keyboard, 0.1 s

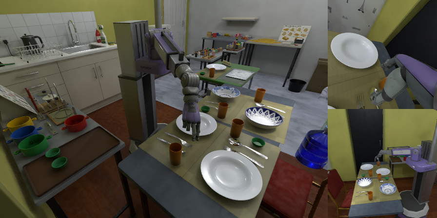R 124 481 569, 0 100 0, -2 0 -100, 76, tips 15 2 122, 24 93 122, 6 93 123, -8 31 78, -18 32 70. Base. Camera 609, -1 53 85, 100 3 0

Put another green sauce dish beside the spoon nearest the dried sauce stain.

> a24 s3
